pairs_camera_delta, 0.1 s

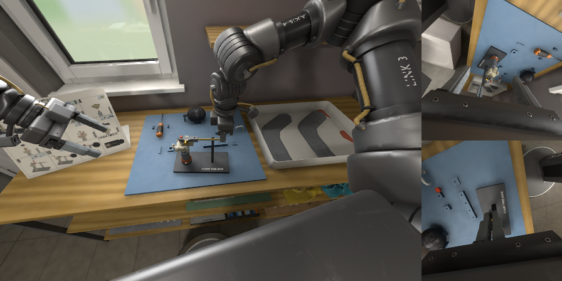R 44 -10 524, 0 65 76, 1 76 -65, 5. L -317 -2 396, 54 42 73, -28 -73 62, 87. Base. Head -16 50. Camera 1401, 0 -65 -76

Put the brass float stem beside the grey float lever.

R: position x=-6 y=+0 z=-1 rotation rx=+0.0 ry=-0.1 rz=+0.0 grip=-5 | L: position x=+0 y=+0 z=+0 | base forward=+0 left=+0 turn_left=+0.0
